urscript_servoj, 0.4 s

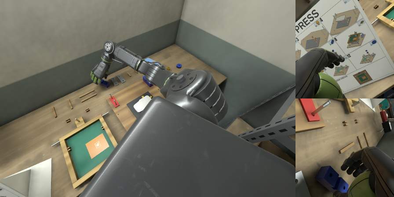R joints 41 36 -19 64 78 -83 -101, 570 -306 848, 36 2 -93, -7 100 0, 43, tips 15 18 124, 21 76 125, 4 76 125, -12 77 122, -28 79 109. L joints -15 52 36 133 74 -89 -5, 331 358 969, -1 -1 -100, -91 42 0, 96, tips 15 12 123, 21 -106 124, 4 -106 125, -13 -107 122, -28 -104 102. Torso joints 428. Base. Head -57 57. Camera 60 -58 1383, 29 -45 -84, -84 -54 0
servoj([0.7226, 0.6210, -0.3387, 1.1224, 1.3698, -1.4544, -1.7602]) # right
rq_move(141) # right
set_thumb([0.015, 0.018, 0.124]) # right
set_index([0.021, 0.076, 0.125]) # right
set_middle([0.004, 0.076, 0.125]) # right
set_ring([-0.012, 0.077, 0.122]) # right
set_little([-0.028, 0.079, 0.109]) # right
servoj([-0.2690, 0.9024, 0.6348, 2.3137, 1.2902, -1.5449, -0.0848]) # left
rq_move(0) # left
set_thumb([0.015, 0.012, 0.123]) # left
set_index([0.021, -0.106, 0.124]) # left
set_middle([0.004, -0.106, 0.125]) # left
set_ring([-0.013, -0.107, 0.122]) # left
set_little([-0.028, -0.104, 0.102]) # left
set_torso([0.428])
set_base([0.000, 0.000, 0.0000])
set_head([-0.9987, 1.0011])

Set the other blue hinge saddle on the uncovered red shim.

servoj([0.7146, 0.6263, -0.3341, 1.1308, 1.3724, -1.4535, -1.7589]) # right
set_thumb([0.015, 0.019, 0.124]) # right
set_ring([-0.012, 0.076, 0.122]) # right
set_little([-0.027, 0.078, 0.109]) # right
servoj([-0.2685, 0.9030, 0.6337, 2.3131, 1.2901, -1.5445, -0.0845]) # left
set_base([0.000, 0.000, 0.0001])
set_head([-0.9986, 0.9992])
